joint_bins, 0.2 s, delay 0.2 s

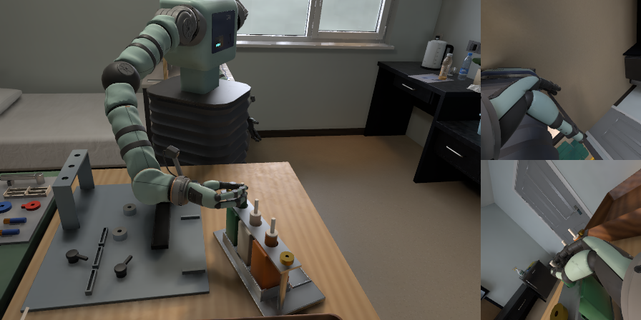R joints 2 76 -39 55 23 64 116, 409 -608 1056, 66 75 -1, 75 -66 -4, 4, tips 13 31 104, 20 47 105, 5 48 104. L joints -48 27 -19 104 98 -8 71, 145 240 812, 82 -57 -10, -7 -27 96, 81, tips 13 10 103, 18 -89 104, 3 -90 105. Torso joints 395. Base. Camera 641 -1196 1469, -33 82 -47, 92 40 4

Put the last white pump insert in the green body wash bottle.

128 128 128 127 128 128 128 9 127 121 130 129 131 129 128 131 129 128 128 128 128 128 128 128 255 128 128 128 128 128 128 128 128 128 128 128 128 128
